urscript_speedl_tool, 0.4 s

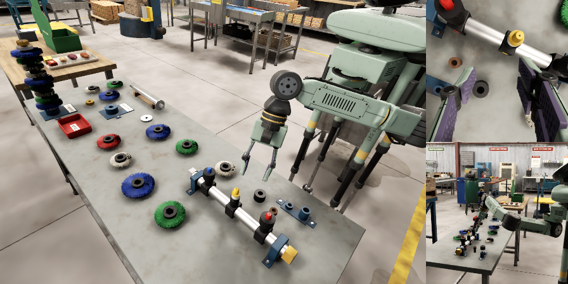R 142 456 462, -19 94 -27, -92 -7 38, 52. Base. Camera 617, 3 61 79, 100 -5 0

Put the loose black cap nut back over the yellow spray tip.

speedl(in_tool([-0.071, -0.043, 0.011, 0.18, -0.44, -0.53]), a=5)
rq_move(144)
set_base([0.000, 0.000, 0.000])
